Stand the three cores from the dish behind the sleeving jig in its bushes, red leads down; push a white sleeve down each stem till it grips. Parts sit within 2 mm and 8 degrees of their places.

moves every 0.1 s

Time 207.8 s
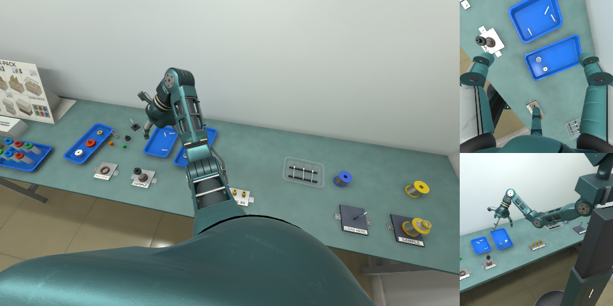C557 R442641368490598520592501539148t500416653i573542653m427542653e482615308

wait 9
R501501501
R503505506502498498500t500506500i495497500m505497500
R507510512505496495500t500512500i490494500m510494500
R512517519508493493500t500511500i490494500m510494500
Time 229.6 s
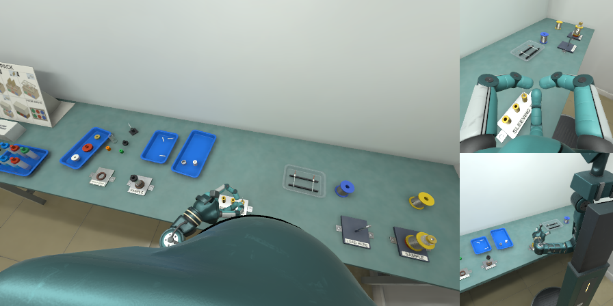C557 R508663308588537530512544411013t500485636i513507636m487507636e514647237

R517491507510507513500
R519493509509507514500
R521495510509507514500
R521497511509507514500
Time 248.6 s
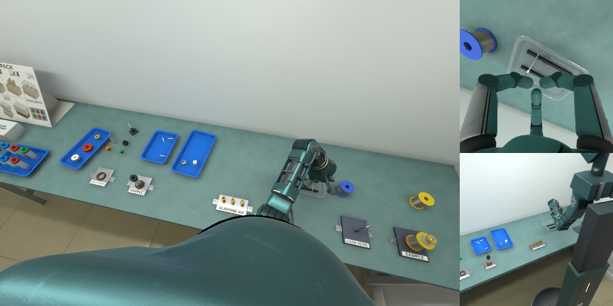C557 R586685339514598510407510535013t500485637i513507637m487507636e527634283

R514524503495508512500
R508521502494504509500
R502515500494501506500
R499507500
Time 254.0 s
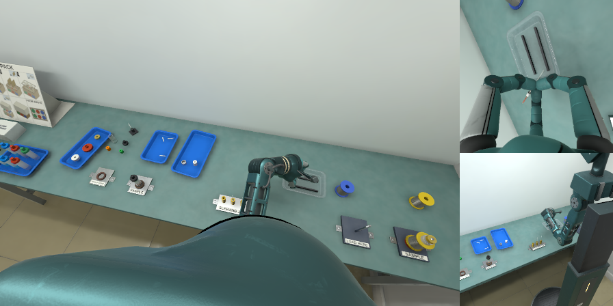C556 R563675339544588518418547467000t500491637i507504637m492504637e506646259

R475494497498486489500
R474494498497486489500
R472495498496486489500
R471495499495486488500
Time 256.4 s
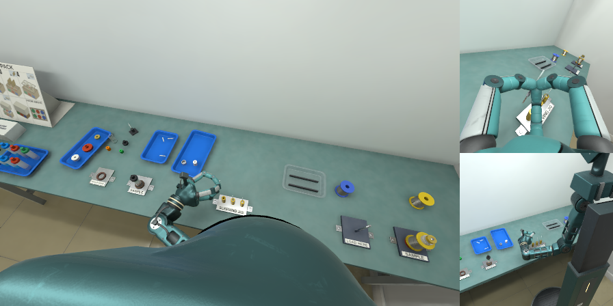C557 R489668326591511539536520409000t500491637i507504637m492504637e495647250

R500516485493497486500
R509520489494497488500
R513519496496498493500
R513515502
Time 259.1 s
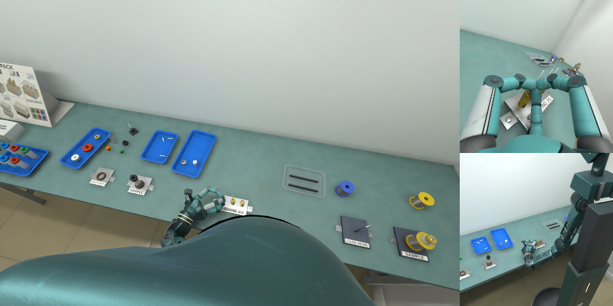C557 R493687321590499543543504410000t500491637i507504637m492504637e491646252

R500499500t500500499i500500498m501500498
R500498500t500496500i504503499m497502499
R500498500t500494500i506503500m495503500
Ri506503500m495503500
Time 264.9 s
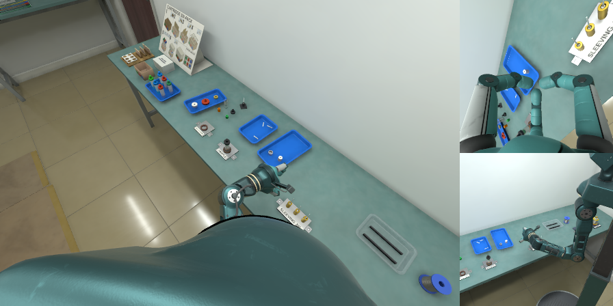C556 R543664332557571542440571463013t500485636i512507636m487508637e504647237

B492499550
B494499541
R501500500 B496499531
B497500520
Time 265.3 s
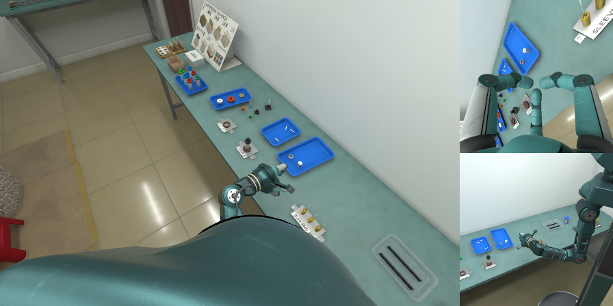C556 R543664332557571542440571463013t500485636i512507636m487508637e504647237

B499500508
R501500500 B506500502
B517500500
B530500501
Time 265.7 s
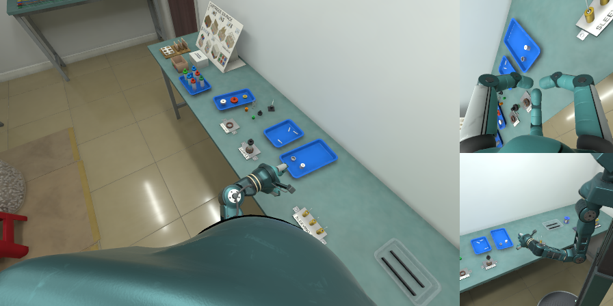C556 R543664333557570542440571463013t500485636i512507636m487508637e504647238

B542500503
B552500503
B558500503
B562500502
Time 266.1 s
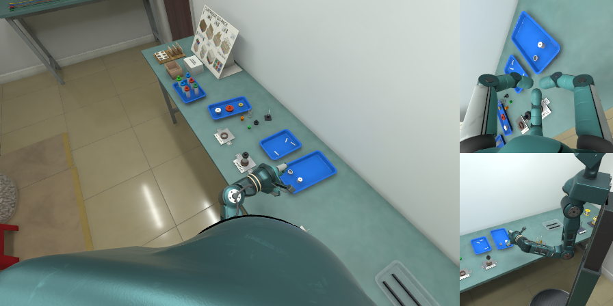C557 R543664332557571542440571463013t500485636i512507636m487508637e504647236

B563500502
B561500501
B556500501
B548500501
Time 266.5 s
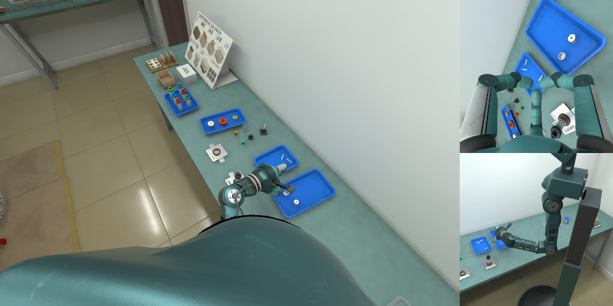C557 R543665332557571542440570462013t500485636i512507636m487508637e503647236

B538500501
R499498497501500500500 B526500501
B513500501
hold
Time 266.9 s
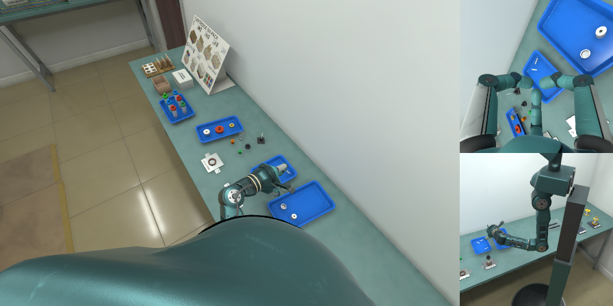C557 R543665331557571542440570463013t500485636i512507636m487508637e503647235

hold
hold
hold
hold
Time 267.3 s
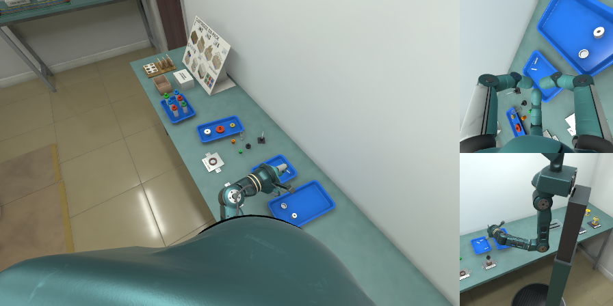C556 R543664332557570542440571463013t500485636i512507636m487508637e504647237

hold
R500500500
hold
hold
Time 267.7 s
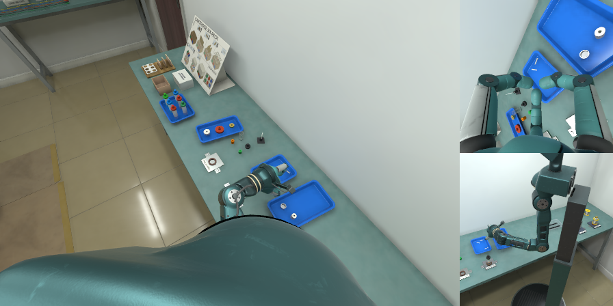C556 R543664332557571542440571463013t500485636i512507636m487508637e504647236

hold
R502501503501502502500
R503502506502505505500
R505503510503509507500
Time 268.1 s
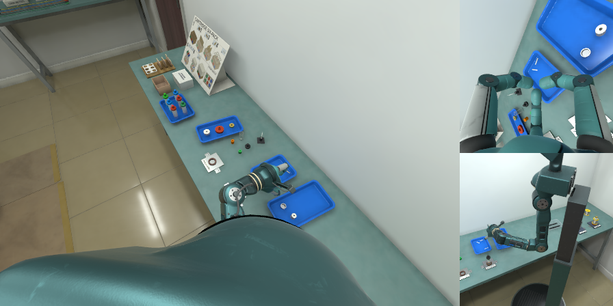C556 R544665333556572541436569466013t500485636i512507636m487508637e503647239

R506504512504511510500
R507505514504512511500
R508505514504513511500
R508505514504514511500
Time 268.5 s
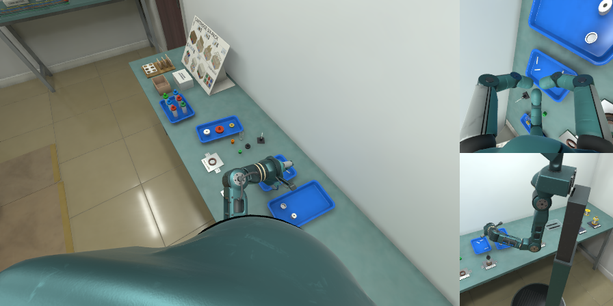C557 R547667339551578536422560483013t500485636i512507636m487508637e503647250

R507505514505513512500
R507505514505513512500
R507504513504513511500
R507504514503513511500
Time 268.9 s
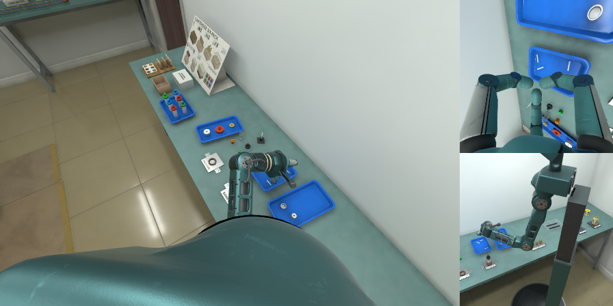C556 R549669345544584532411546503013t500485636i512507636m487508637e504646263

R507504514503513511500
R507504514504514511500
R506504513504514511500
R506504513503513511500
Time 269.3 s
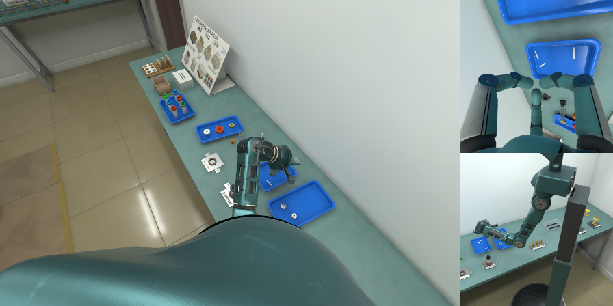C557 R552671351536589529408529524013t500485636i512507636m487508637e507642275

R506504513503513511500
R507504513503514511500
R506504513503514511500
R506503513503513511500
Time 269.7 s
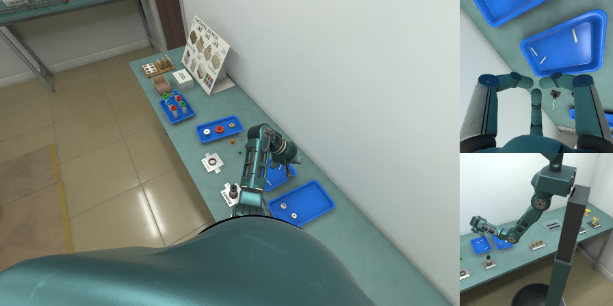C557 R555674356526593526411513544013t500485636i512507636m487508637e511637286

R506503513503513512500
R506504513503514512500
R506505512502513511500
R505512510497510510500
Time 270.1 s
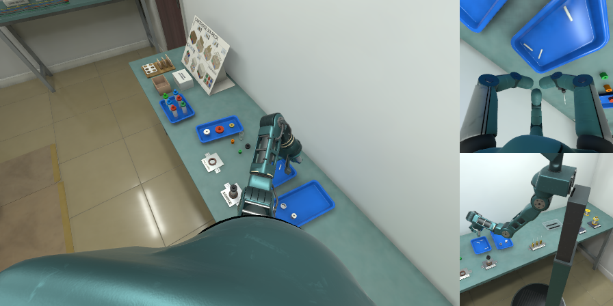C557 R557676362515595526421496561013t500485636i512507636m487508637e517630295

R503518507492507509500
R502517504492503507500
R500512501494501504500
R500507500496500502500
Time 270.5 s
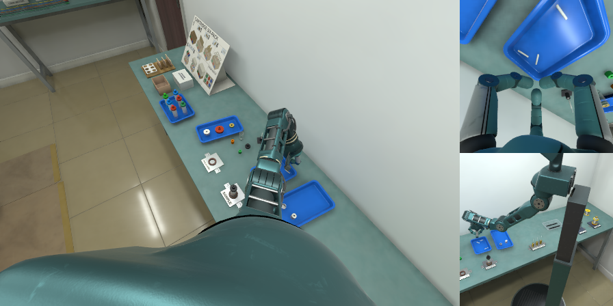C557 R557682363507599515426495567013t500485636i512507636m487508637e521621303

hold
hold
hold
hold
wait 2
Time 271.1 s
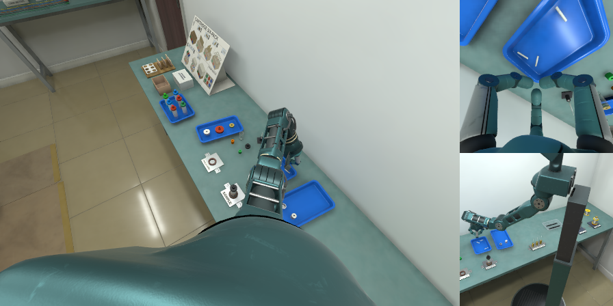C557 R557683363506599513426495567013t500485636i512507636m487508637e522620305

Rt500495500i505503500m496503500
Rt500489500i510506500m491505500
Rt500484500i514508500m486508500
Rt500484504i516509506m484509506
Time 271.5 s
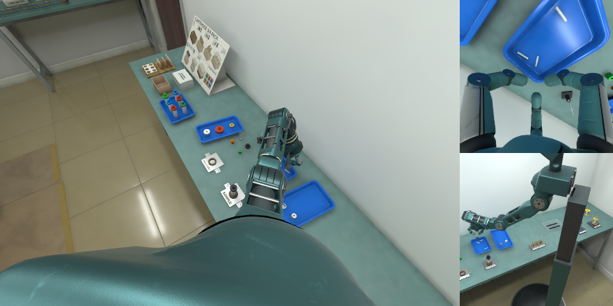C557 R557683364506599513426495567037t500472637i523513636m477513637e522620305

Rt500485511i514508512m484510513
Rt500483515i513508514m488507513
Rt500482511i516509511m484509510
Rt500481505i517510505m484509504
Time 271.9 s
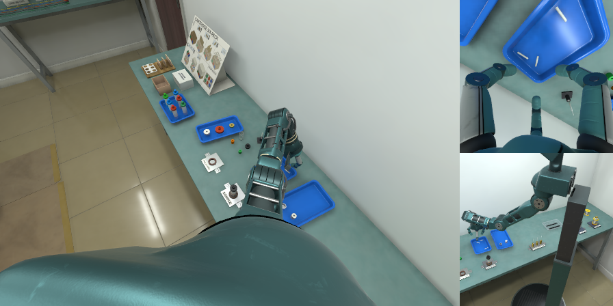C557 R557683363506599513426495567080t500451652i542524652m458524652e522620305

Rt500481501i517510502m483510502
Rt500482500i517510500m483510500
R501499501501499498500t500482500i516509500m484509500
R503498504502498495500t500485501i516509500m484509500
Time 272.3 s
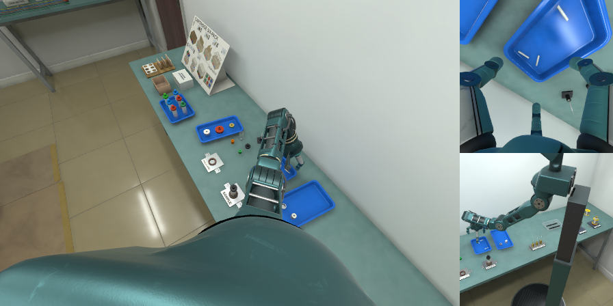C557 R558683364508599514425496566128t500427653i562536653m438536653e521620304

R505498508503496491500t500488501i513508500m487508500
R508497511504494487500t500491500
R510496512504493485500t500494499
R511496513505493484500t500497499
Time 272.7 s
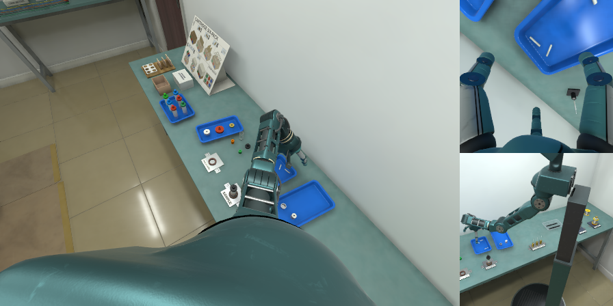C557 R562681369525594521420508559148t500416653i573542653m427542653e518622303

R511496512506493484500
R512496512506493484500
R511496511505492483500t500501500
R511496511505492483500
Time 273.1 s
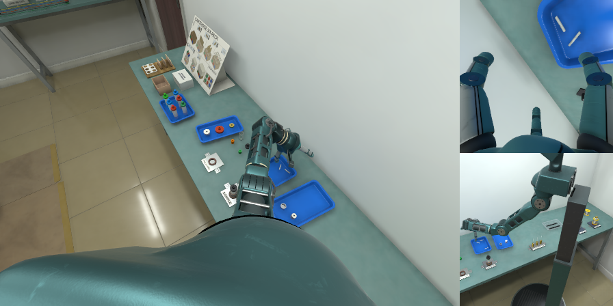C557 R568679374544584533417524551148t500416652i573542653m427542653e515625301

R510498509505493485500
R509501508505493487500
R506507506504495491500
R503514503502498496500
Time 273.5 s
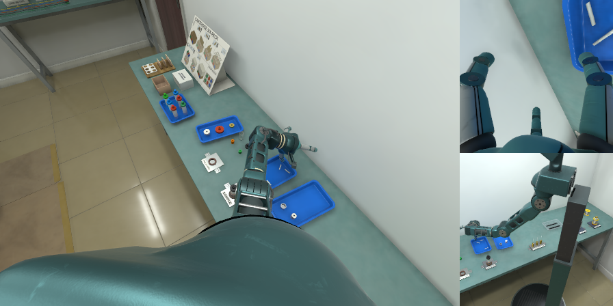C556 R571681378554573542418534546148t500416652i573542653m427542653e514627299

R501515501
R500511500
R499506497
R498502495
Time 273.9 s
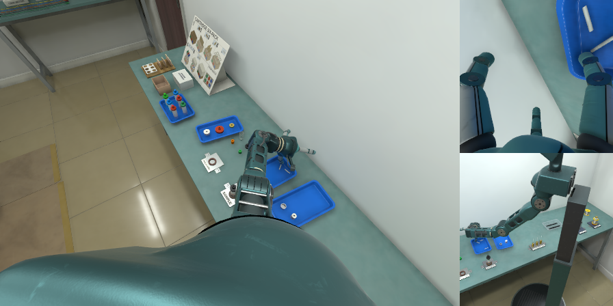C557 R571685377554573542418534546148t500416652i573542653m427542653e514626300

R497500493
R497500492
R497500492
R497500492
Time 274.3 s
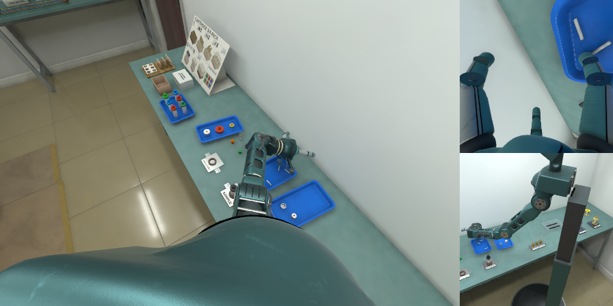C557 R570685374554573542418534546148t500416652i573542653m427542653e513629296

R496500493
R496500493
R497500492
R498500493
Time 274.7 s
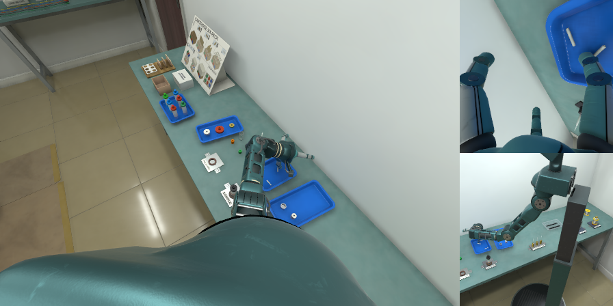C557 R568685371554573542418534546148t500416652i573542653m427542653e512633292

R498500494
R498499495
R498495496
R499490498
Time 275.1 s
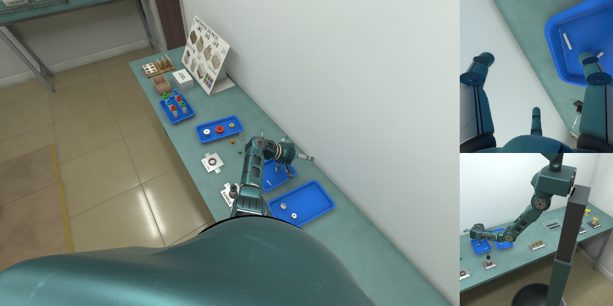C557 R568684369554573542418534546148t500416652i573542653m427542653e511635289

R500486500
R500484500
R500488500
hold
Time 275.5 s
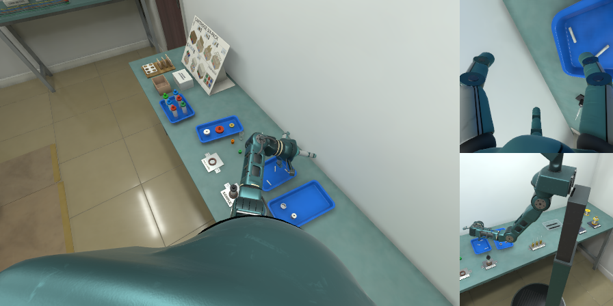C556 R567678369554573542418534546148t500416652i573542653m427542653e511635288

hold
hold
R498500499498500502500t500501500i499499500m501499500
R496501497496500505500t500507500i494497500m506497500
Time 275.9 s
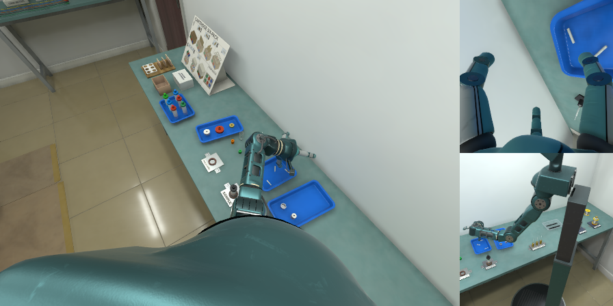C557 R567678368552575540417533545148t500417653i572542653m428542653e511635288

R494502495493501509500t500512500i490494500m510494500
R492504494491501512500t500511500m509495500
R490505493490501513500t500508499i492495499m509495499
R490507491489501514500t500505500i491495500m509495500
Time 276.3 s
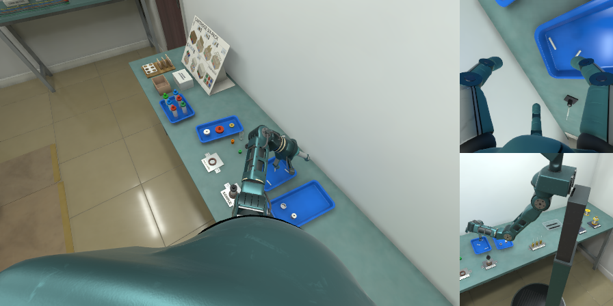C557 R563680366541586530413526543126t500429653i562536653m438536653e512633291

R490509490489501514500t500505500i491495500m509495500
R489510490490501514500t500506500i490494500m510494500
R489511489490501514500t500507500i491495500m510494500
R490511489490500515500t500508500i491495500m510494500
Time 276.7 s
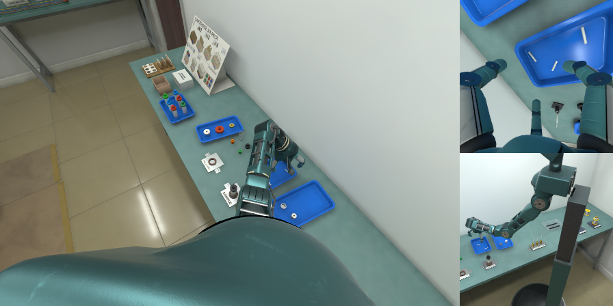C557 R557685360519597514410512541100t500438652i549529653m451528653e515630295

R490512489490500514500t500508500i490494500m510494500
R491511489491500513500t500508500i490494500m510494498
R492509491493500510500t500508500i490494495m510494493
R495505495495500506500t500508500i490494489m510494488
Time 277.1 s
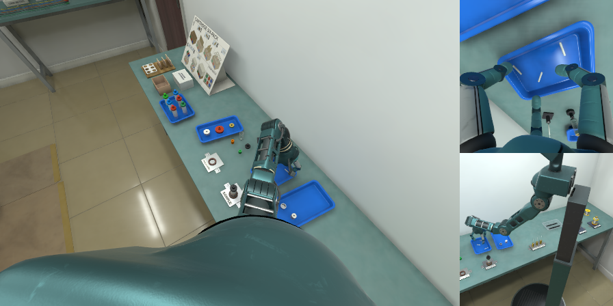C557 R554689356503600503408502540078t500446652i539522652m463522650e518627298

R497502497497501503500t500510500i490494486m511494486
Rt500512493i490494488m510494490
R500500500500500500500t500512489i490494493m509495495
Rt500511486i491495497m509495498
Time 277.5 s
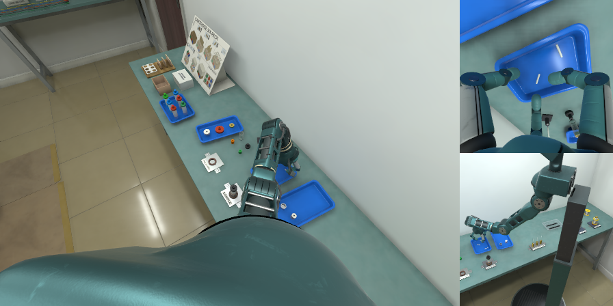C557 R553690355500600500409500540045t500462644i524514637m476514637e519626299

Rt500512490i491495499m511494500
Ri490494500m510494500
Rt500507498i496498500m504497500
Rt500505500i496497500m503498500
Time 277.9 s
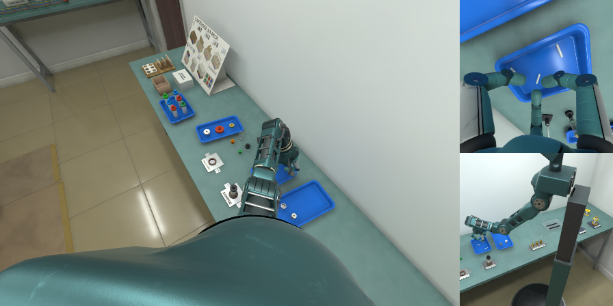C557 R553690355500600500409500540024t500473637i516509637m486508637e519626299

Rt500505500i497498500
Rt500506500
Rt500506500
Rt500506500
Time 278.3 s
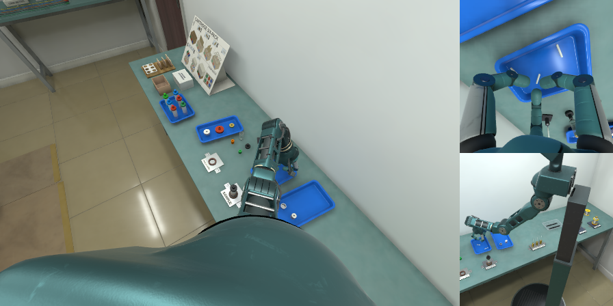C557 R553690355501600500409500540016t500480637i513507637m487508637e519626299

Rt500505500
Rt500501498i497499498m503498498
Rt500501500i500500499m501500500
Rt500502500i501500500
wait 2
Rt500496500i503502501m496502500
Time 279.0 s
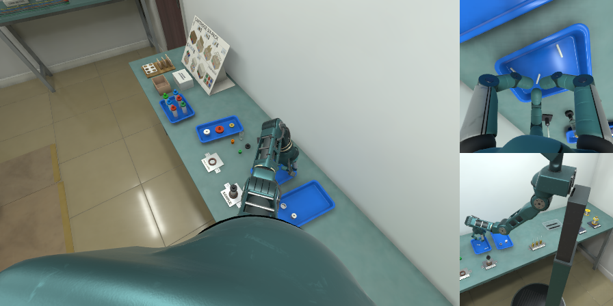C557 R553690355501600500409500540012t500485636i513507636m488507637e519626299

Rt500490500i508505500m491505500
Rt500485502i513507501m487508500
Rt500484503i515509504m485509504
Rt500486508i516509511m484509511
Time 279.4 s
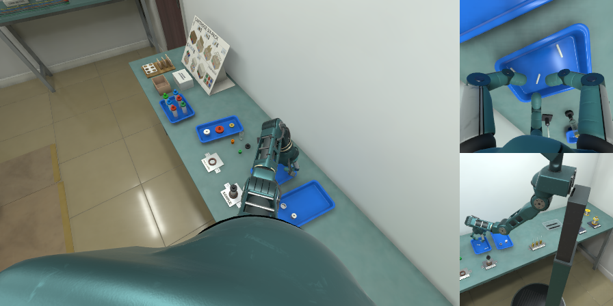C557 R553690355501600500409500540039t500471638i524514638m476514637e519626299

Rt500485514i516509515m484509515
Rt500484512i516509511m484509511
Rt500482507i515509506m484509506
Rt500483502i515509502m485509502
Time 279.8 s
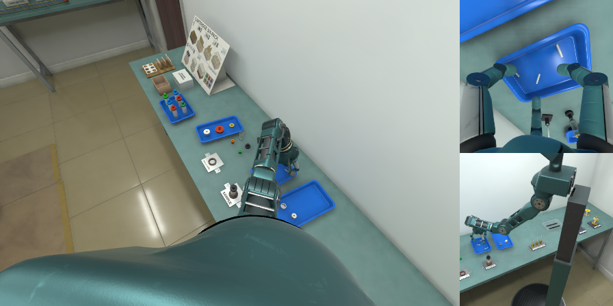C557 R553690355501600500409500540083t500451653i544525652m456525652e519626299

Rt500481500i516509500m484509500
R499500501500499501500t500480500i516509500m484509500
R494499505501497503500t500484500i516509499m484509499
R488497509502495506500t500485500i515509499m485509499
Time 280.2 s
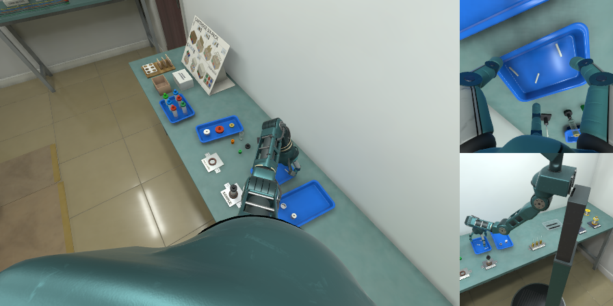C557 R552690356499600501408498539129t500427653i563536653m437537653e518626299

R481495515502492509500
R476494519503489512500t500491499i505503500m495503500
R473494520504488513500t500496499
R474495519504488513500
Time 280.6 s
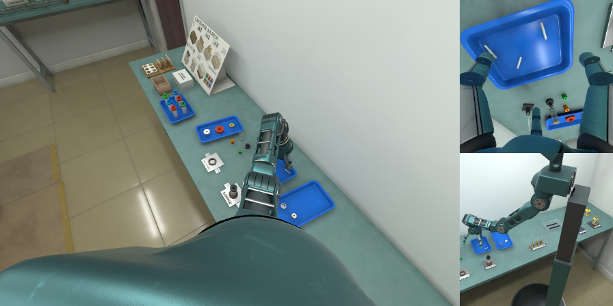C557 R542688363482598503405482524148t500415652i573542652m427542652e518623302

R476497517503489512500
R480501514503491510500
R489509508502495506500
R497515503
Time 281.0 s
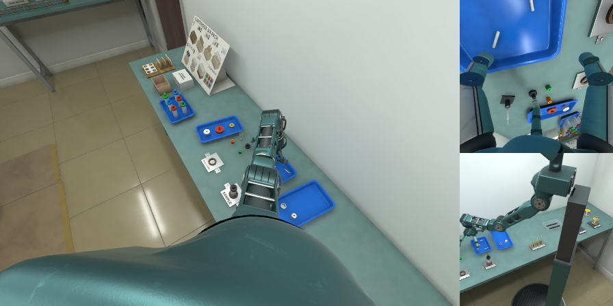C557 R533688369468595503406468511148t500415652i573542652m427542652e519620306

R500513500
R500508498
R500504496
R499502493
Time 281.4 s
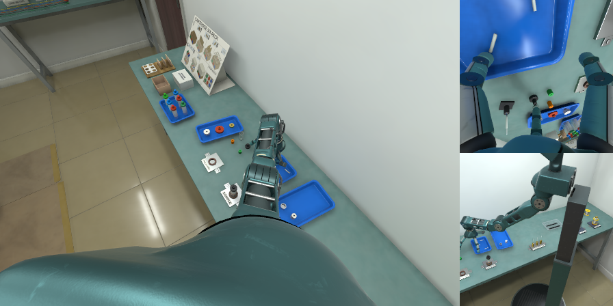C557 R533692369468595504406467511148t500415652i573542652m427542652e519620305

R499500491
R499500491
R499500491
R499500491
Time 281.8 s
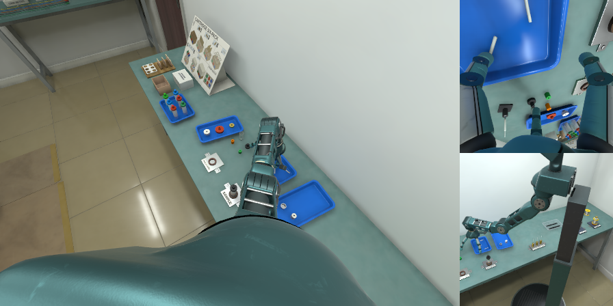C556 R532693365468595504406468511148t500415652i573542652m427542652e518625301

R499500492
R499498494
R499493496
R500487499
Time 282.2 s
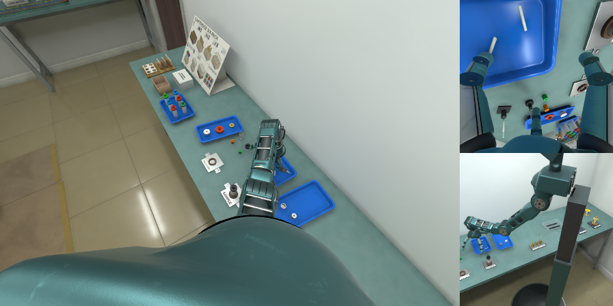C557 R532691362468595504406468511148t500415652i573542652m427542652e517627298

R500484500
R500485500
R500492500
hold
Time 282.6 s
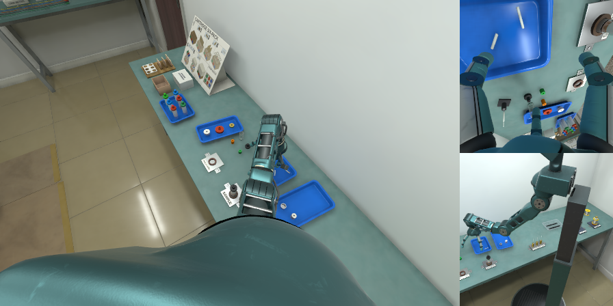C557 R532686362468595504406468511148t500415652i573542652m427542652e517627298

hold
R505501498500500497500t500506500i497498500m504498500
R511502495499501494500t500511500i492495500m508495500
R518505491498501490500t500513500i490494500m510494500
